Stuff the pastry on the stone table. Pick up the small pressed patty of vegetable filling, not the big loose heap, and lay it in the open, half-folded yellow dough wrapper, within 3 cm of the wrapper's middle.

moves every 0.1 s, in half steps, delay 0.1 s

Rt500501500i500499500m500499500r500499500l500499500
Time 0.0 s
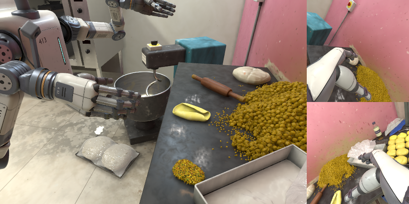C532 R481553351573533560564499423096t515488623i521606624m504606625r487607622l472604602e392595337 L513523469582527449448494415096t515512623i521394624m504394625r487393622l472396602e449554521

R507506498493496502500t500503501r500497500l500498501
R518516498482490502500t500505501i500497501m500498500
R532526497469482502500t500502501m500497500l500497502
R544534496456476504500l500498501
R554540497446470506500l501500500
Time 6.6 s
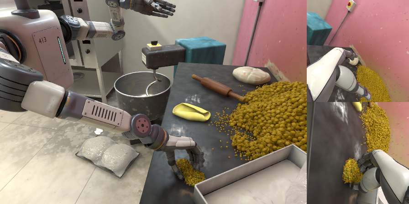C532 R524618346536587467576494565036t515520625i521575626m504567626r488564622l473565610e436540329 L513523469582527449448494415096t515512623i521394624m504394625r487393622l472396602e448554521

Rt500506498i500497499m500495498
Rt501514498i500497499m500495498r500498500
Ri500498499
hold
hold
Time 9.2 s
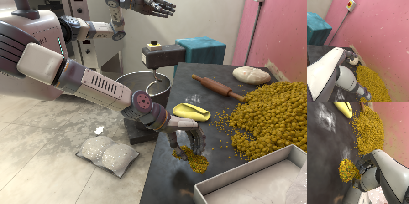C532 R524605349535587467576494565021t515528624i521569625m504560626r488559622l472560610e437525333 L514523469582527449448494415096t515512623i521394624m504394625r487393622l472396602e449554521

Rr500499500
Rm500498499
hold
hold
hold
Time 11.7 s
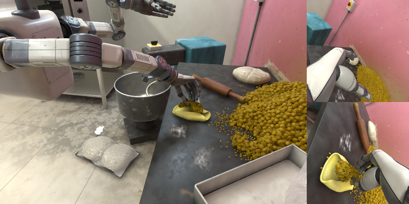C532 R537607422544586474559494581016t516531624i521566625m504557625r488557622l472559609e457538373 L514523469582527449448494415096t515512623i521394624m504394625r487393622l472396602e449554521

R500538500e497544497
R500526500e499528501
R500518500t500502500e497520500
R500512500
hold
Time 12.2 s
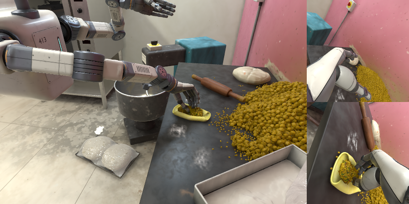C532 R537615422545586474559493581016t515530624i521566625m504557625r488557622l472559609e456549373 L513523469582527449448494415096t515512623i521394624m504394625r487393622l472396602e449554521

Rr500499500
Rt500503500
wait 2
Rt501498500i500502500m500505501r500506501l500505501
Rt501489500i500509500m500516501r500512501l499514501
Rt501484500i500513500m500521500r500523500l499520500
Rt500485500l500517499
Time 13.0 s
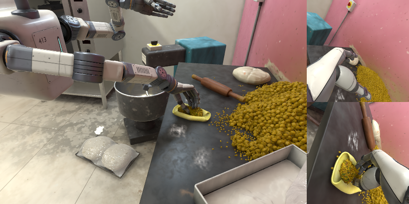C532 R537615422545586474559494581022t515528625i521569625m504562626r488561623l472564610e456549373 L513523469582527449448494415096t515512623i521394624m504394625r487393622l472396602e449554521

Rm500510500l501511499
Ri500503500m500505500r500505499l501506499
hold
Ri500501500
hold
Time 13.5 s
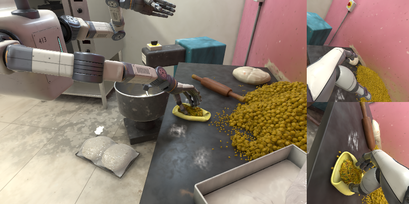C532 R537615422545586474559494581052t515513625i521580625m504581625r488581621l472583609e456549373 L513523469582527449448494415096t515512623i521394624m504394625r487393622l472396602e449554521

R500498500t500495500i500505500m500505500r500505500l500505500
R500490500l501504500
R500480500t500495500i500505500r500505500l500504500e501494493
R496468502t500485500i500515500m500514500r500513500l501509497e501486487
R494458503t501480499i500521499m500521500r500517500l500515494
R490444508t501482498r500515500
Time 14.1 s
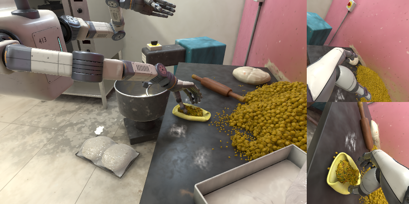C532 R537611422545586474558493581067t515506625i521588626m504588626r488588622l472589609e456547371 L514523469582527449448494415096t515512623i521394624m504394625r487393622l472396602e449554521

R482438514
R473436518r500506500l500503498
R469444523l500502499
R471458523l499502499
R477472517
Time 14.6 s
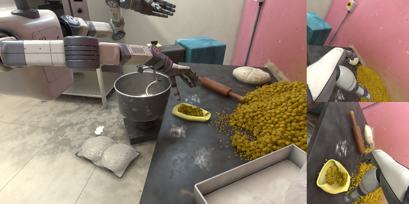C532 R531595426545585474558493581096t515488623i521606624m504606625r487606622l472603603e456536368 L513523469582527449448494415096t515512623i521394624m504394625r487393622l472396602e449554521

R486486509
R494494503
hold
hold
hold
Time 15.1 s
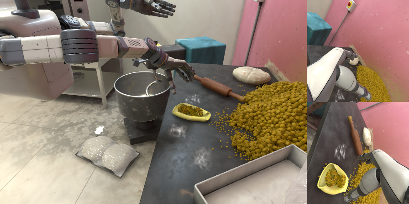C532 R528591429545586474559494581096t516488623i521606624m504606625r487607622l471604602e456533368 L513523469582527449448494415096t515512623i521394624m504394625r487393622l472396602e449554521

hold
hold
hold
hold
hold
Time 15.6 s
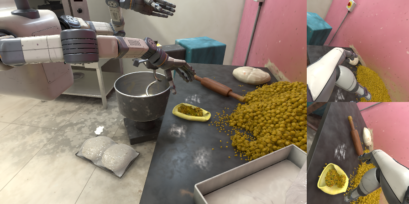C532 R528591429545586474558494581096t516488623i521606624m504606625r487607622l471604602e456533368 L513523469582527449448494415096t515512623i521394624m504394625r487393622l472396602e449554521

hold
